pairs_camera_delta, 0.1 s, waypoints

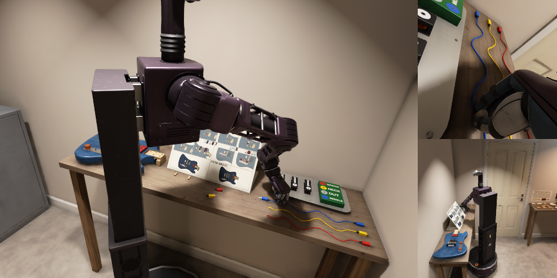R 297 256 984, -6 89 44, 65 37 -66, 6, tips 13 29 104, 20 47 106, 5 47 105, -8 34 51, -18 33 46. Base. Camera 657, 7 -90 -44

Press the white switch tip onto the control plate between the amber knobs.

position x=+2 y=-21 z=-10 grip=-6 thumb thumb_x=+1 thumb_y=+7 thumb_z=-3 index index_x=-1 index_y=-4 index_z=-2 middle middle_x=+0 middle_y=-4 middle_z=-2 ring ring_x=+0 ring_y=+0 ring_z=-2 little little_x=+0 little_y=+0 little_z=-1 | base forward=+0 left=+0 turn_left=+0.0
